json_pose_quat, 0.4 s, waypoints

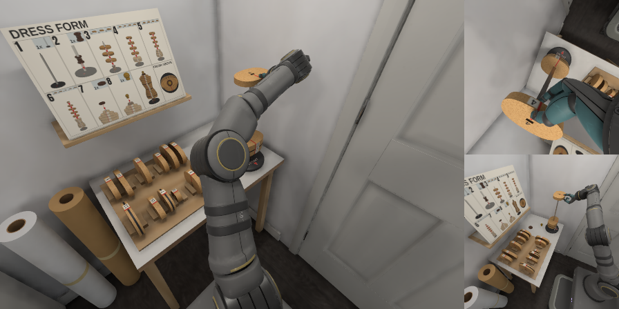R 436 -478 405, 91 -41 -2, -1 3 -100, 6, tips 12 27 104, 13 54 105, 6 37 53. Base. Camera -2 99 717, 52 -52 -67, -71 -71 0
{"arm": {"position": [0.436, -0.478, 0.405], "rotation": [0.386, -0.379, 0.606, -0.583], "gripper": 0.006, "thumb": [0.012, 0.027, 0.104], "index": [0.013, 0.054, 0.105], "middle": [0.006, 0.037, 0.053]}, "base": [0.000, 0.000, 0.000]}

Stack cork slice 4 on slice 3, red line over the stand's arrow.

{"arm": {"position": [0.436, -0.478, 0.387], "rotation": [0.383, -0.382, 0.601, -0.589], "gripper": 0.008, "thumb": [0.012, 0.026, 0.104], "index": [0.013, 0.055, 0.105]}}
